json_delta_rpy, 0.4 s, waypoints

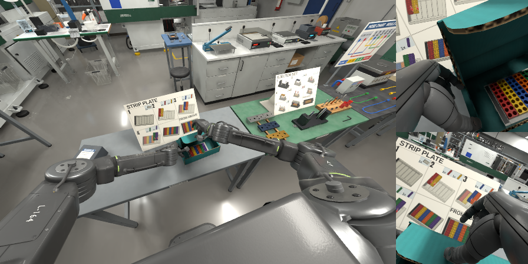R 542 -150 212, 31 35 -88, 95 -4 32, 28, tips 13 11 105, 13 68 105, 5 36 63, -8 34 55, -18 32 50. L 530 -64 78, 4 -38 -92, -99 -13 1, 33, tips 13 -8 105, 13 -71 106, 5 -36 62, -8 -34 55, -18 -33 50. Base. Head -19 50. Camera 121 -25 729, 61 -21 -77, -33 -95 0

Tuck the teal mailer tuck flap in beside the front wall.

{"right": {"position": {"x": -22.5, "y": -3.8, "z": -40.7}, "rotation": {"roll": 0.4, "pitch": -3.3, "yaw": -1.5}, "grip": 0.36, "thumb": {"thumb_x": 0.1, "thumb_y": -0.4, "thumb_z": 0.0}, "index": {"index_x": 0.0, "index_y": 0.1, "index_z": 0.0}, "middle": {"middle_x": 0.0, "middle_y": 0.0, "middle_z": 0.1}, "little": {"little_x": 0.2, "little_y": 0.0, "little_z": 0.1}}, "left": {"position": {"x": -0.7, "y": -0.5, "z": -14.3}, "rotation": {"roll": 0.5, "pitch": -0.6, "yaw": -0.5}, "grip": 0.40, "thumb": {"thumb_x": -14.7, "thumb_y": -0.9, "thumb_z": -1.6}, "index": {"index_x": 1.1, "index_y": -0.4, "index_z": 0.4}, "middle": {"middle_x": 0.0, "middle_y": 0.0, "middle_z": -0.1}, "ring": {"ring_x": -0.1, "ring_y": -0.2, "ring_z": 0.0}, "little": {"little_x": 0.3, "little_y": 0.0, "little_z": -0.4}}, "base": {"forward": 0.2, "left": 0.0, "turn_left": 0.0}, "head": {"pan": 0.1, "tilt": 0.0}}
